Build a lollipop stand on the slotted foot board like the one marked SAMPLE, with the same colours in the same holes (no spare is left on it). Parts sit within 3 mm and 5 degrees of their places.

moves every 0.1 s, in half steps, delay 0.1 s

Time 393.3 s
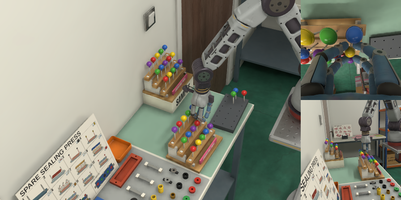C543 R540801550501600500556500583008t518488646i518512647m482511647r482488647e598664553

R502500506
R503500503
hold
R501498502
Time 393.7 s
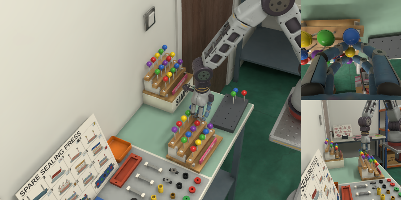C543 R540801551501600500556500583008t518488646i518512647m482511647r482488647e598664553

R500496500
R500488500
R499482498
R498476494
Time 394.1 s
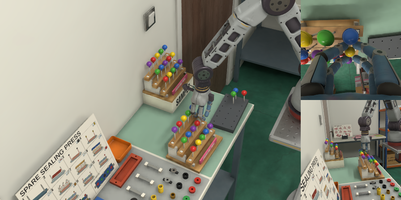C543 R540799551501600500556500583008t518488646i518512647m482511647r482488647e600663553

R494478487
R483486468
R472494450
R473500452
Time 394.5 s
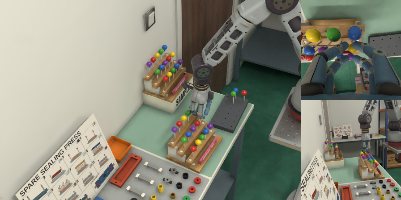C543 R538796547501600500556500583008t518488646i518512647m482511647r482488647e600663551

R480500467
R492502484
hold
hold
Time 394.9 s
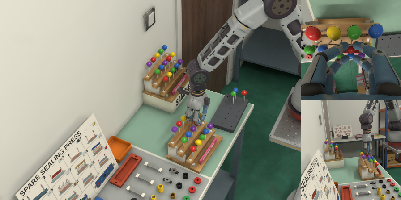C543 R534796541501600500556499583008t518488646i518512647m482511647r482488647e598664549

hold
R499512498
R501524497498502501500
R501528497
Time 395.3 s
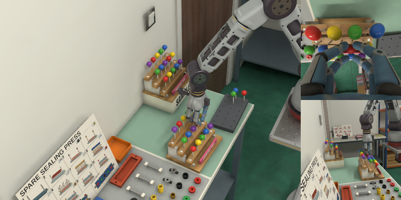C543 R534798540501600500556500583008t518488646i518512647m482511647r482488647e597665548

R502518499
R500510500
hold
R498502505
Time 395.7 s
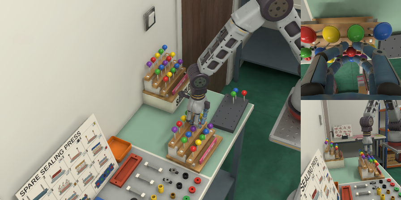C543 R535801540501600499557500582008t518488646i518512647m482512647r482488647e596666548

R497500510
R498500511
R498500511
R499500511
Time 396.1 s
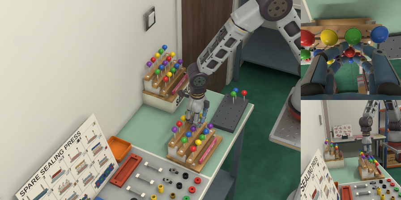C543 R534801542501600499557500582008t518488646i518512647m482511647r482488647e595666549

R503500508
hold
R503500501
R501498502
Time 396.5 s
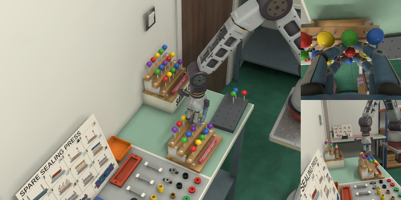C543 R535801543501600499557500582008t518488646i518512647m482511647r482488647e596666550

R500496500
R499488498
R499482498
R497478497
